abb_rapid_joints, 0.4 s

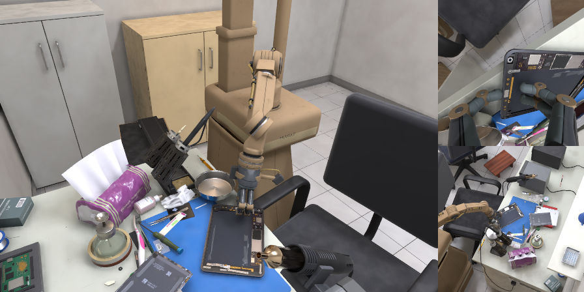R joints 40 64 56 -22 49 -19, 418 -332 757, 17 -29 -94, 86 -42 29, 24, tips 0 -20 109, 10 19 109, -10 19 109. Torso joints 335. Camera 892 -659 1337, -73 40 -55, 49 87 0
MoveAbsJ [39.9,63.7,56.2,-22.3,48.8,-19.0], vmax, fine, tool0;
g_MoveTo 24.1;
Set_thumb [0.0,-19.8,108.7];
Set_index [9.7,18.7,109.1];
Set_middle [-9.7,18.6,109.0];
Set_torso [334.9];

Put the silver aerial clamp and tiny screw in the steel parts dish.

MoveAbsJ [40.2,60.1,60.5,-20.6,46.4,-17.5], vmax, fine, tool0;
g_MoveTo 23.6;
Set_thumb [0.0,-19.4,108.4];
Set_index [9.7,17.2,109.0];
Set_middle [-9.7,17.2,108.9];
